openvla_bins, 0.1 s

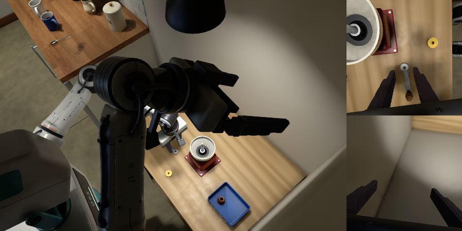R 147 -27 458, 80 5 60, -44 -63 64, 128. L 6 137 1105, 10 51 85, -77 58 -26, 42. Base. Camera 1092, -10 -51 -85

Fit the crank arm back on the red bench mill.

128 128 128 128 128 128 255 128 130 130 128 128 128 83 128 128 128
